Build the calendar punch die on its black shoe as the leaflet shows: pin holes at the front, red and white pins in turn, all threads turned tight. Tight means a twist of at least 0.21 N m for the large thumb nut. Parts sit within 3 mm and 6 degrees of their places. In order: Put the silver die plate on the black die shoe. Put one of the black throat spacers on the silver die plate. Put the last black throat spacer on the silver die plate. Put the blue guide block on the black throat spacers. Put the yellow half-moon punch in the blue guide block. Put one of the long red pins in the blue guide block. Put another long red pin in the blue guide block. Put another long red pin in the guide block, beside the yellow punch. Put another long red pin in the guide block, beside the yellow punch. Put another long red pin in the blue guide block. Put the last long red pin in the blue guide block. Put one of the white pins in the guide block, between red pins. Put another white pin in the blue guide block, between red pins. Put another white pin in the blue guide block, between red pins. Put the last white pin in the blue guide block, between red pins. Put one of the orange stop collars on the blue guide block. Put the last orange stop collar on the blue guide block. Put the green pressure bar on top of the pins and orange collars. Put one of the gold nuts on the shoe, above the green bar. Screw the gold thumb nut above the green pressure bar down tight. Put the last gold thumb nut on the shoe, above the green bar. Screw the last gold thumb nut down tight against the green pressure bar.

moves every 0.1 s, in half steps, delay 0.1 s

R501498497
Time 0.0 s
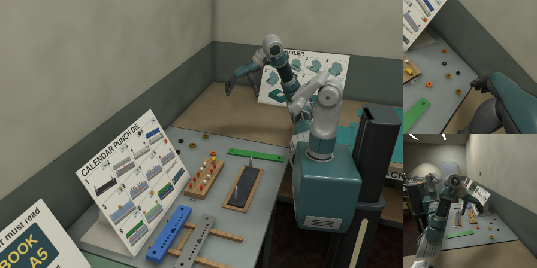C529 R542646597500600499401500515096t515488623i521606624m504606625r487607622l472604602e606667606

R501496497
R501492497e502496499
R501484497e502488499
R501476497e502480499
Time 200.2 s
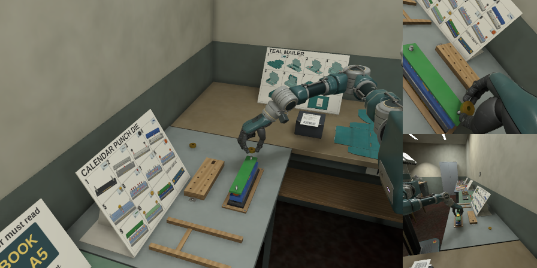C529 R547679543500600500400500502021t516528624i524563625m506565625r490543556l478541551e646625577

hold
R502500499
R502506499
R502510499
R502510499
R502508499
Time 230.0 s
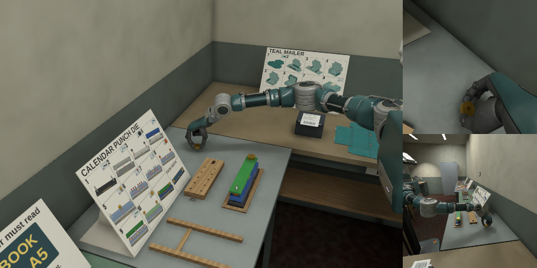C529 R498698580500600500405500532021t515527624i524561626m507565625r490540560l479540554e604634567

R540472398500480500500
R540474396500480500500r500501498l500501498
R541476398499480498500
R540476398499480498500e520488508
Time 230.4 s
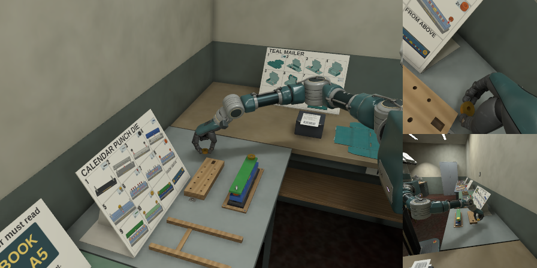C529 R506692559499600501402499518021t515527624i524561626m507565625r490541557l479540552e612633571

R539476397499480498500t500514497r499501499l500501499e512488505
R539474397500480500500e506488504
R539476397499480498500
R540474398497480499500i499493498r500502499
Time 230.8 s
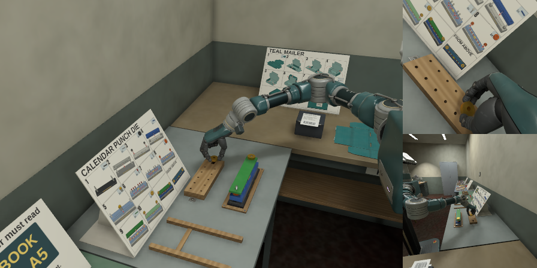C529 R513687538499600501400499504021t515527624i524561625m507565625r490541556l478541551e613630572

R540476398499480498500
R540476400500480500500
R538476399500480500500
R535478407500482500500
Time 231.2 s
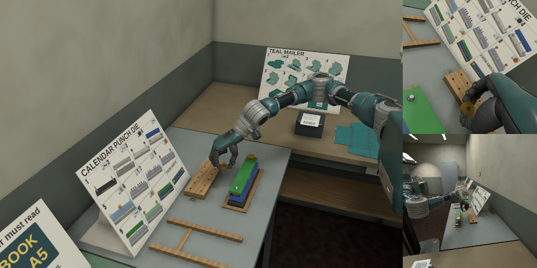C529 R522683517499600500401500489021t515527624i524560626m507565625r490543556l478541551e611630571

R532482415500484500500e475492490
R529488428500488500500
R523492442499490498500
R513496467
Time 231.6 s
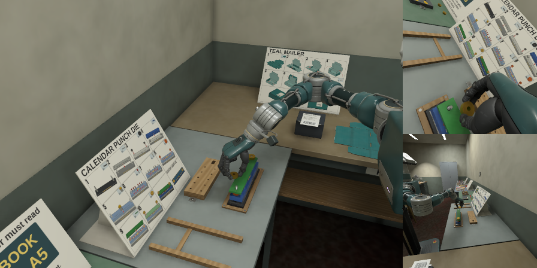C529 R528679500499600501402499479021t515527624i524560626m507565625r490543556l478541551e606629568

hold
hold
hold
R501498497
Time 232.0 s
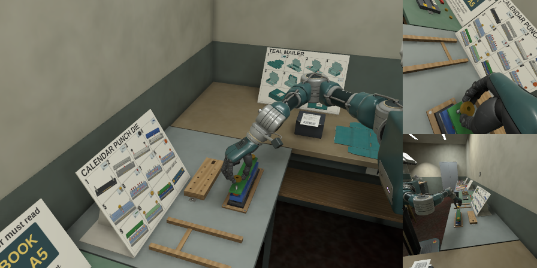C529 R529679498500600500403500477021t515527624i524560626m507565625r490543556l478541551e605629568

hold
R501502497
R500508496
R502512495
R500510496
R501510497
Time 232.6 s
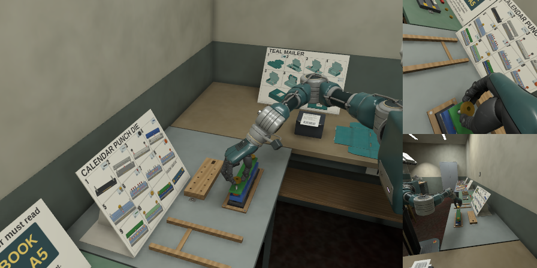C529 R529681497500600500403500477021t515527624i524560626m507565625r490543556l478541551e605630568

R501510497t502514497
R503512496
R503510496
R501510497
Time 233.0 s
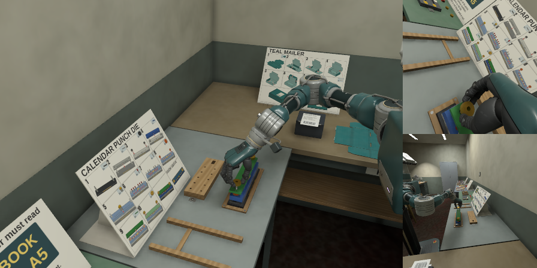C529 R529684497500600500403500477021t516527625i524561626m507565625r490543556l478541551e604631568

R501510497
R501508497
R503504496
hold
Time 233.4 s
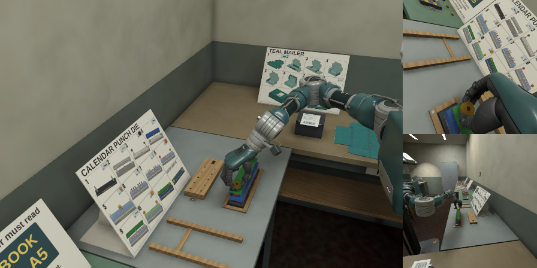C529 R528686497500600500403500477021t516527625i524560626m507565625r490543556l478541551e604632568

hold
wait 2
R502500499
hold
hold
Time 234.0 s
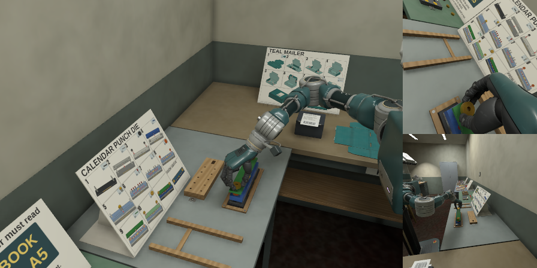C529 R529686497500600500403500477020t516527625i524560626m507565625r490543556l478541551e605632568

hold
Rt500511497i499495498m499494498
Rt500504499i500498499m500498499
Rt500499500i500501500m500501500
Rt500499500i500501500
Rt500498500i500502500m500502500
Rt500498500i500502500m500502500
Rt500496500i500506500m500505500r500499501l500500501
Rt500491500i499513500m500510500r500498504l500500503
Rt500493500i499512500m500508500l500499503
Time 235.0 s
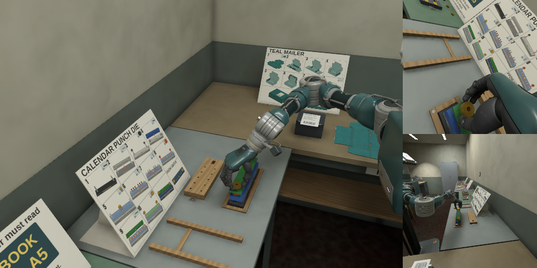C529 R529686497500600500403500477030t515522625i524566625m507570625r490542556l478541552e605632568

Rt500496500r500499506l501498505
Rr500499505
Rr500499504l500500503
Rr500500502l500500502
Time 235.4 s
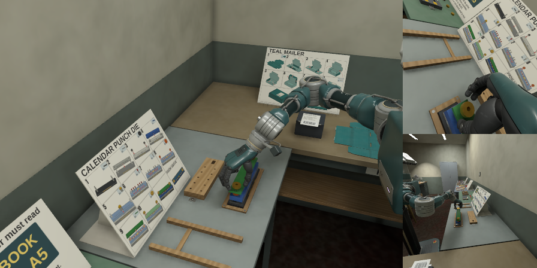C529 R529686497500600500403500477044t515517625i524576626m507576625r490540563l478539557e605632568

R506500499r500500502
R514500502r500500502
R519500515l501500501
R517500530
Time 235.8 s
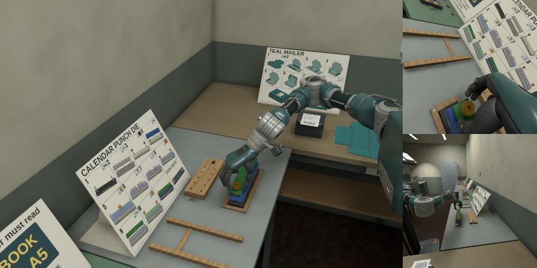C529 R530686498500600500403500477044t515517625i524576626m507576625r490540566l478539559e607632569

R517500534
R521500530
R529500519i499493500
R536500505i499490499
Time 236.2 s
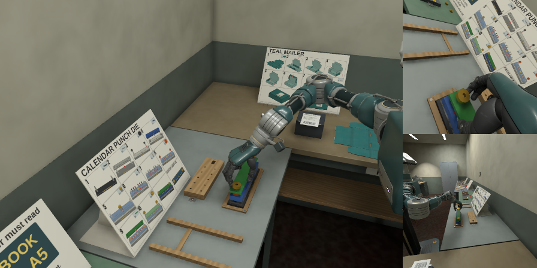C529 R533686505500600500403500478049t515517625i524584626m507576625r490540566l479539559e615631572

R536500487500498500500i500488499
R532500469i501489499
R524500457i502492499
R512500456i502499500
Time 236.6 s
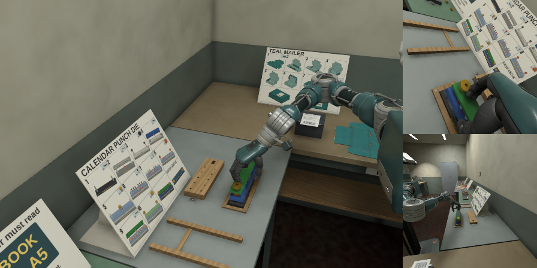C529 R540686503499600500402499478042t515517625i522571625m507576625r490540566l479539559e616632572

R504502458i501503501e473502491
R501504457i501505501e471500490
R490504461m502508503
R477504471m501510503
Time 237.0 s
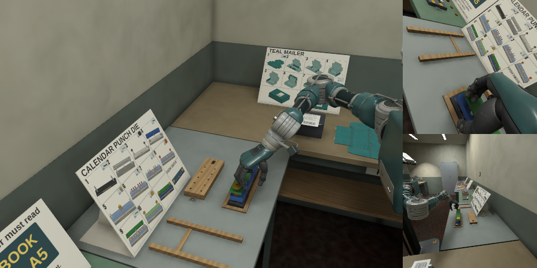C529 R541686496499600500403499477040t515517625i524575625m506570623r490540566l479539559e609632570

R470504488m501510503
R469502504m500509502
R477500516m500504500
R485498525
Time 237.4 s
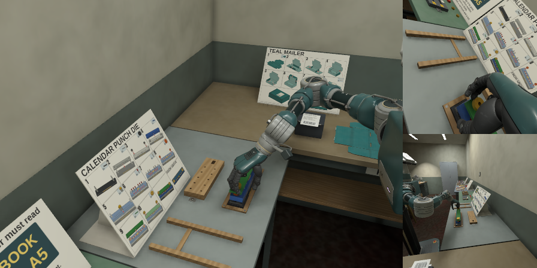C529 R534686494500600500403500477046t515517625i524576625m507581627r490540566l479539559e606633568

R491498531m499497499
R493498532m499495499
R501500533i499500500m499494499
R509500531
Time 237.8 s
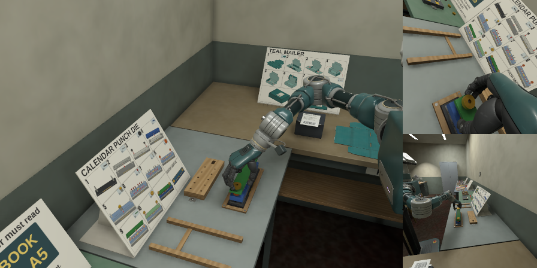C529 R532686501500600500403500476047t515517625i525580626m506578626r490540566l479539559e610632570

R521500525i498495500m500499500
R533500513i498492499
R538500495i499490499
R536500478i500488499
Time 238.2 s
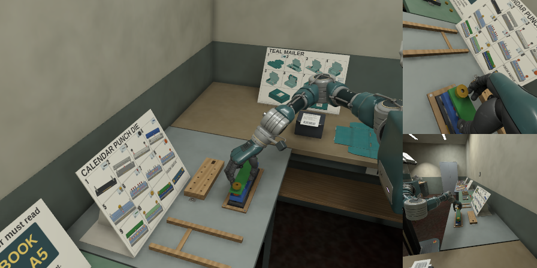C529 R536686506499600500403499478047t515517625i522582626m506576625r490540566l479539559e617631573

R529500464i501490499
R518500455i503496499
R508502456i502501500e477502493
R504504458i501504501e470500488
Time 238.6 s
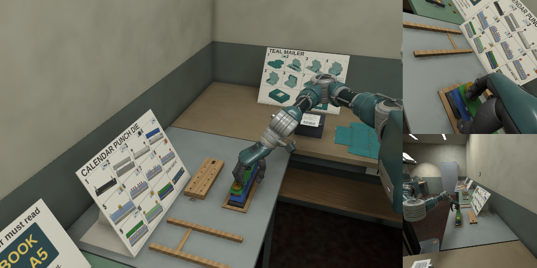C529 R540686501499600500402499478039t515517625i523571624m505572624r490540566l479539559e614632572

R495504458i500505501m502507502
R485504465m502510503
R474504479i500502500m502511503
R469504495m501511502
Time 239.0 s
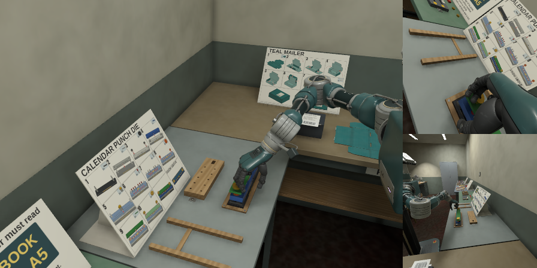C529 R539686493499600500403499477042t515517625i523575625m507573625r490540566l479539559e607633569

R472500511m500507501
R481498520m499500500
R487498528m499496499
R491498531m499495499
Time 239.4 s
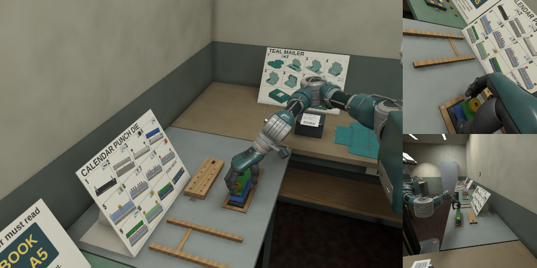C529 R533687496500600500403500477047t515517625i524576625m507581626r490540566l479539559e607632569

R499500534m499494499
R505500533
R517500530i499496500m500499500
R528500520i499493500
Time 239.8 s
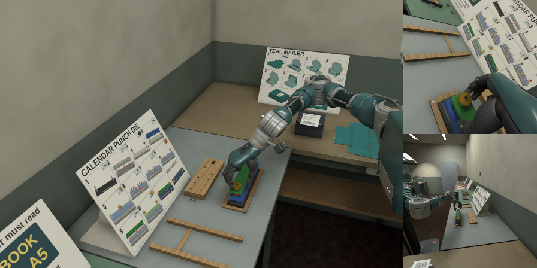C529 R532686504499600500403499477047t515517625i525582626m506576625r490540566l479539559e613632571

R535502503i499491500m500501500
R538502486i500489499
R532500469i501489499
R526500456i501492499
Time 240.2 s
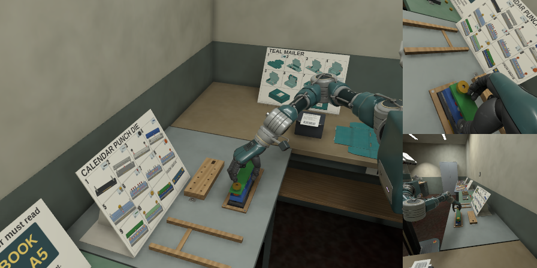C529 R538687506499600500402499478044t515517625i521574625m506576625r490540566l479539559e617632573

R514500455i502500500
R508502456i501503500e477502493
R500502455i501505501e467500487
R489502459m502509503
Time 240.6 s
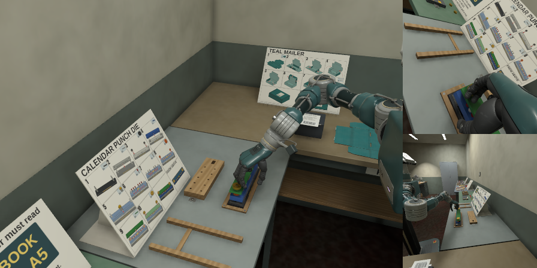C529 R541686498499600500403499478039t515517625i524572625m505569623r490540566l479539559e611632571

R478504473m502510503
R472504487i500501500m502511503
R469502504m501510502
R475500517i500501500m500506500
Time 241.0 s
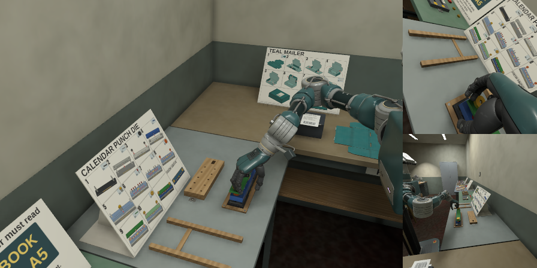C529 R536687493500600500403500477045t515517625i524576626m508579626r490540566l479539559e606633568

R483498524m499498499
R490498529m499495499
R495498531m499495499
R501500533m499495499
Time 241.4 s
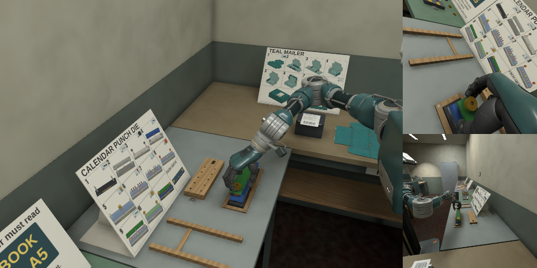C529 R532687499500600500403500477046t515517625i524578626m507579626r490540566l479539559e609632570

R510500531m500498500
R522500527i499495499
R533500513i498492499
R538502495i499490499
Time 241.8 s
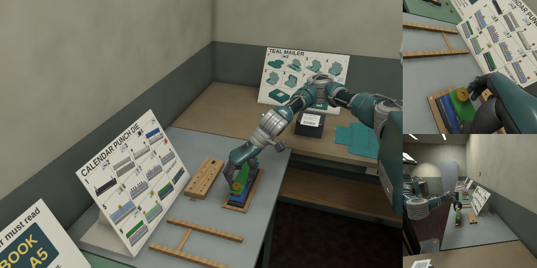C529 R534687506499600500403499477048t515517625i524583626m507576625r490540566l479539559e616631572

R535500476i500489499m500501500
R528500462i501490499
R520500455i502496500
R510502457i502501501e479500494
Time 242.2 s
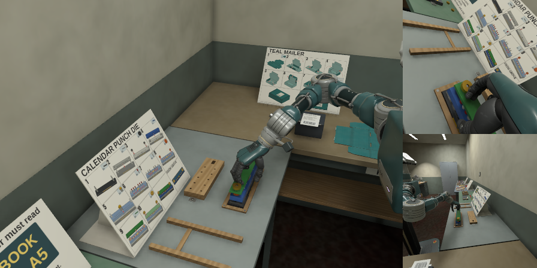C529 R540687503499600500402499478041t515517625i522570624m506575625r490540566l479539559e615632572

R503502456i501504501
R496502455i501505501m501508502
R483504464m501510502
R473504477m501511503
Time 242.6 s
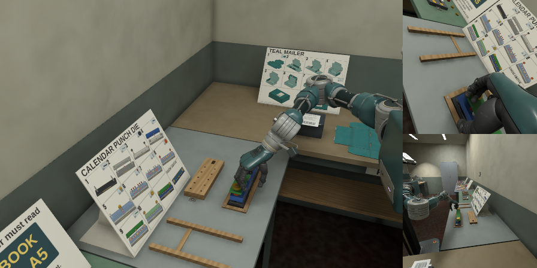C529 R540687494499600500403499477041t515517625i524575626m506570624r490540566l479539559e608633569

R470502497i500501500m501511503
R472500511m500507502
R479498521m500501500
R488498526m499497499
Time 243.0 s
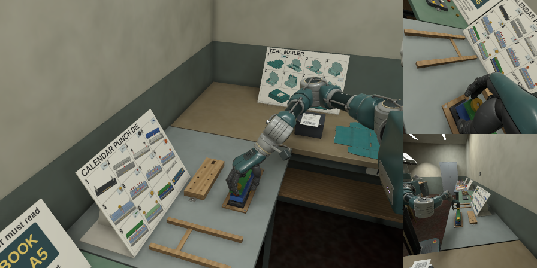C529 R534687495500600500403500477047t515517625i524576626m507582627r490540566l479539559e606633568

R495500518m499496499
Rm499495499
Rm500495499
Rm500495499
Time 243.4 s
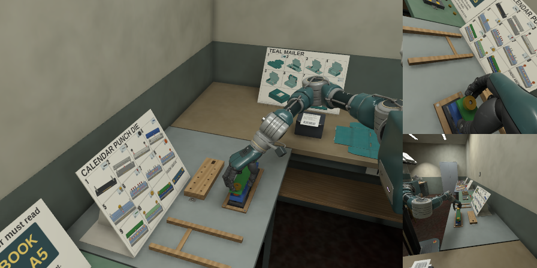C529 R532687498500600500403500477046t515517625i524577626m506579626r490540566l479539559e608633569

R503500501m500495499
R502498513m500494499
R501500524i499499499m500494498
R508500530
R517500530i498495499
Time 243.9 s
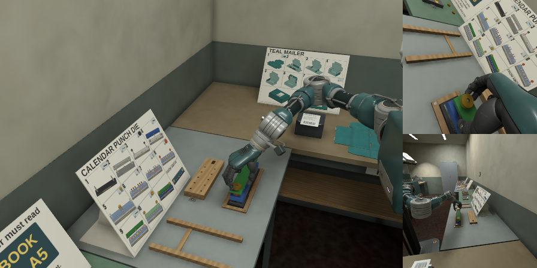C529 R532687501500600500403500477046t515517625i525581625m506574624r490540566l479539559e611632571

R526500521m500502501
R533500508i499489499m500503501
R535498490i500488499
R532498474i500489500
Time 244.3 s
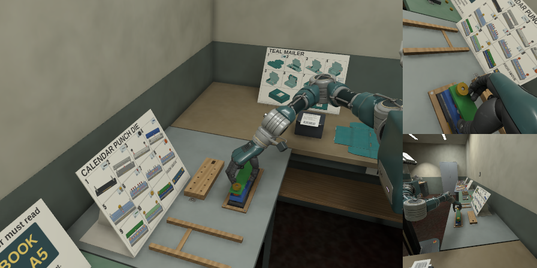C529 R537687507500600500402500478045t515517625i522579625m506575625r490540566l479539559e617632573

R525500464
R515500462i502500501e485498496
R507500463i502504501
R506500457i501505500
